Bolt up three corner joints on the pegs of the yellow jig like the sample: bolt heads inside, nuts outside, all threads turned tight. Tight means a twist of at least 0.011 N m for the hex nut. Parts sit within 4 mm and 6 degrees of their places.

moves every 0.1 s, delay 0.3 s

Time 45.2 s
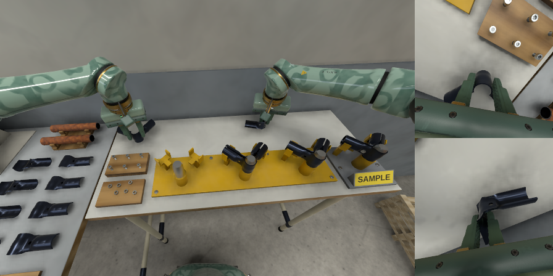C549 R557604365510597521404504527014e596535299 L439600341500600501405500468032e388536290 E500550

R461473472501508500500 L492457486503510501500
R458474470500509501500 L485468477503510501500
R457474469500509501500 L480482468502508501500
R455475468501509501500 L477493464502506501500
R456480468501509501500e472491508 L481499470501505500500
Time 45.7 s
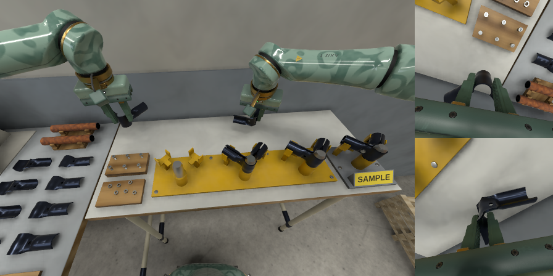C549 R541590354512597522408503538014e593526300 L437577338499600506402501482032e385524286 E500550

R456485468501508501500 L487500479500503500500
R456491469501507501500 L494500489
R455495469500507501500
R455497468500507500500
R455498468501506500500
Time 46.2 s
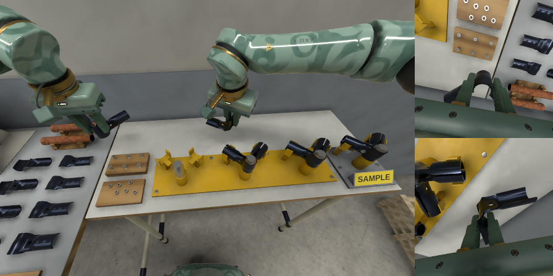C549 R517579337514597521415501553014e579519304 L427574323499600509400500492032e373523271 E500550

R457499470501506501500 L500499500501501500500
R462500473500505501500e464507500
R473500480500504501500e473506499
R482499487
R491499493500501501500
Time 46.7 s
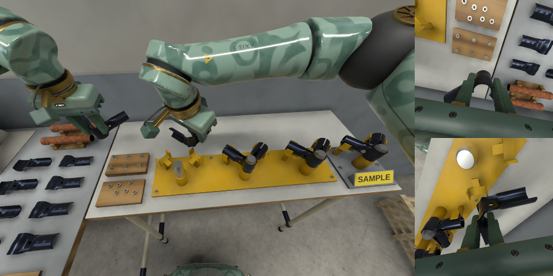C549 R493579321517597520422501563014e557518306 L427574323499600509400500493032e373523271 E500550

hold
hold
hold
R500502497501500501500
R500506494501499502500
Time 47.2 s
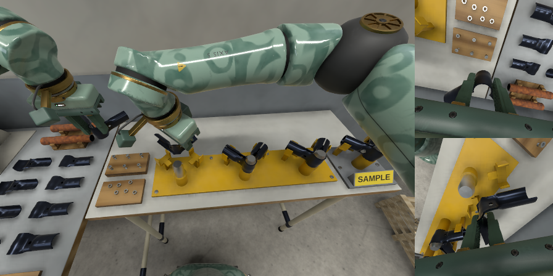C549 R486579316517597519424500565014e549519306 L427574323499600509400500493032e373524271 E500550

R501511494
R501514495500499502500
R500516496
R501516497
R500515498 L500499499
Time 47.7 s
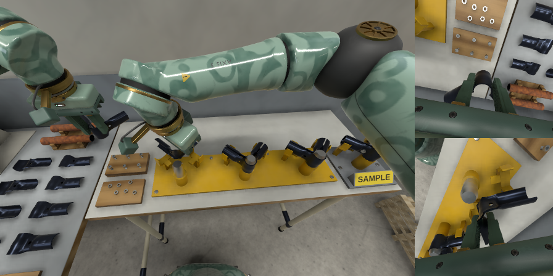C549 R486582314515597520424498564014e550521306 L427574323499600509400500493032e373524271 E500550

R500513498
R500510498
R500506499
R500503499
hold
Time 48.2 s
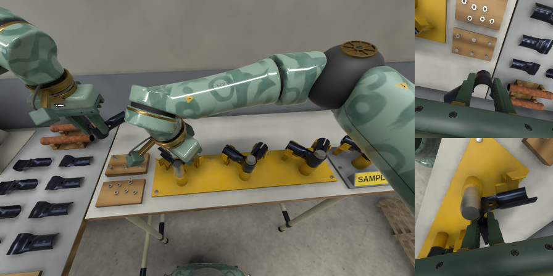C549 R486591313514597520423497564014e550527307 L427574323499600509400500493032e373524271 E500550

hold
hold
R501499499500500500511
hold
R500499499
hold
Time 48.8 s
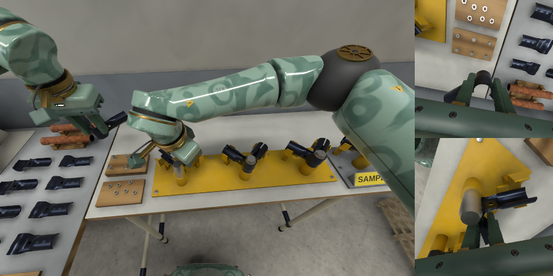C549 R486592313514597520423497564014e550528307 L427574323499600509400500493032e373524270 E500550

R500496500
R500491500
R502483500 L502499499
R504474500 L503499498
R512472502e513484499 L510499496
R524474504e525487500 L521499494
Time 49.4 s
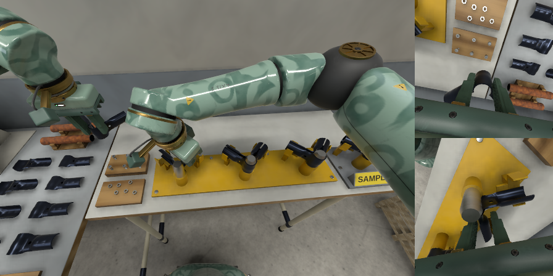C549 R486590313513597520423497564025e550527307 L427574323499600509400500493032e373524270 E500550

R539480508 L533499491
R552487510 L543499487
R559490511 L550499485
R561492511 L551499485
R559492511 L551499485
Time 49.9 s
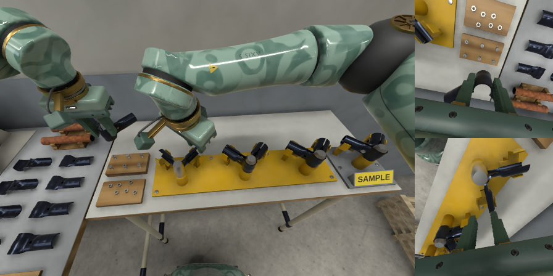C549 R496578315513597520423497564025e561519307 L436574321499600509400500492032e376523275 E500550

R556493511e550499481 L551499485
R547494509 L550499485
R533496506 L546499486
R519498503 L538499489500499499500
R508499501 L527499492e526505514
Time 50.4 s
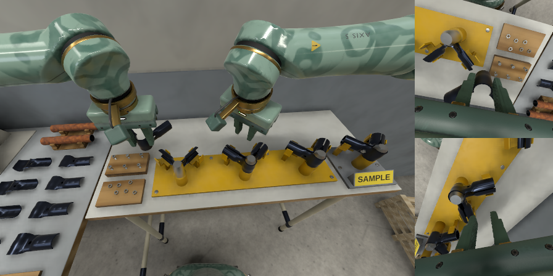C549 R527573322513597521423496564025e592516299 L463574313499600509400500493032e393521292 E500550

L515499495e515503507
R499499500 L506499498e507502503
Le502501501
hold
hold
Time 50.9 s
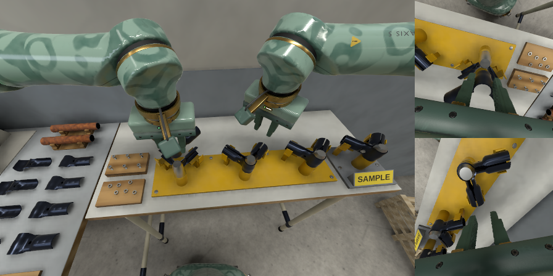C549 R537572323513597520423497564025e600516294 L481574307499600509400500492032e408521301 E500550

hold
L500501495
L500503491500500501500
L501506487
L501509485500501501500
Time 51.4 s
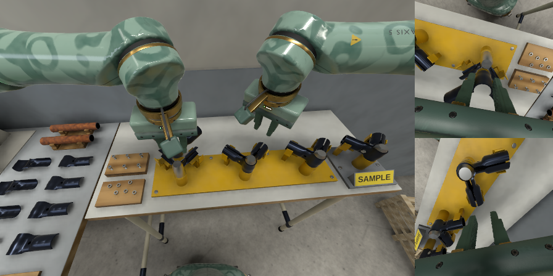C549 R537572323513597520423497564025e600516294 L481574307500600509400500492032e409521301 E500550

L500512489
L500515495
L500517498
L500517500
L500516499
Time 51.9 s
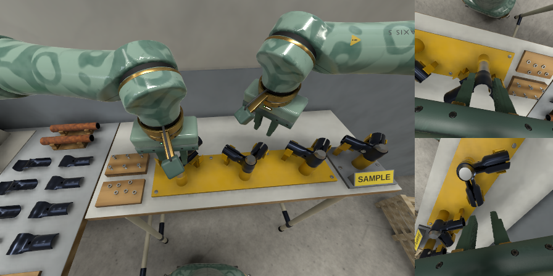C549 R537572323513597520423497564025e600516295 L481578301498600509400499492032e410524302 E500550

L500514499
L500510499
L500506500
L500503500
hold
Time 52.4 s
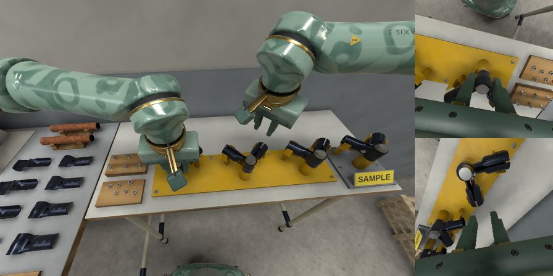C549 R537572323513597520423497564025e600516294 L482588301498600509400499492032e410529303 E500550

hold
hold
L500499499500500500518
hold
hold
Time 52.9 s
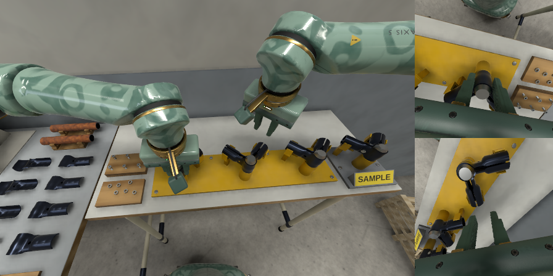C549 R537572323513597520423497564025e600516294 L482590301498600509400499492032e410530303 E500550

hold
L500497500
L500492500
L498484501
L494478505500499500500
L487476513
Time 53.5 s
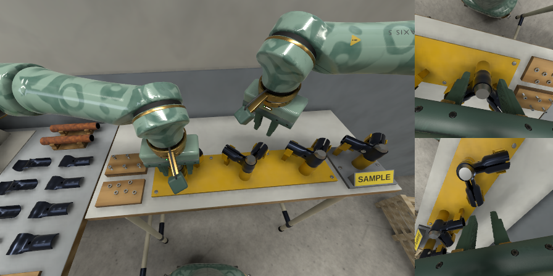C549 R537572323513597520423497564025e600516294 L482589301498600508400499492050e410530303 E500550

R500499498499498500500 L478478522499499500500
R499499496497492501500 L470480531498498499492
R497498493493484502500 L464484537498498499500
R496497490490477503495 L463486538498498500492
R496497487487471504500 L465487536498498500492
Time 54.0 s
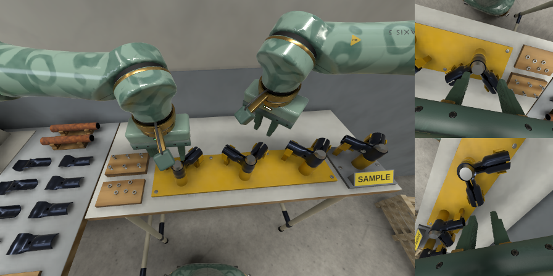C549 R537572323513597520422497563025e600516294 L476578307498600508400499491050e404523300 E500550

R497497487488473504500 L471490530498498500492
R498498491491480503500 L479493521499499500492
R499498495494488501500 L488496512500499500492
R500499497 L495498504500500501494
L499499500500500501500
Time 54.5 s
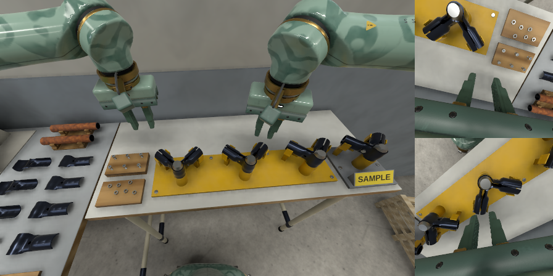C549 R535570318502600505403500525020e603516293 L458571326500600503401500488030e393519292 E500550

hold
hold
B500500505
B499502519
B498503536
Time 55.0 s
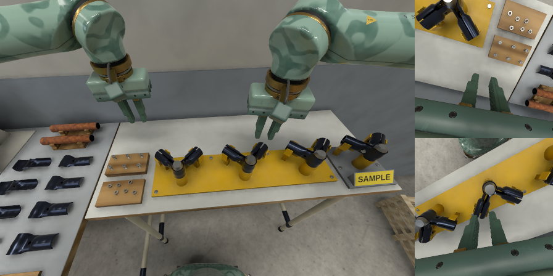C549 R535570316500600500401500515020e603516293 L455570329499600503401500487020e392518291 E500550

L498500499 B497504550
B497505557
B497505554
B498503543
B499502526
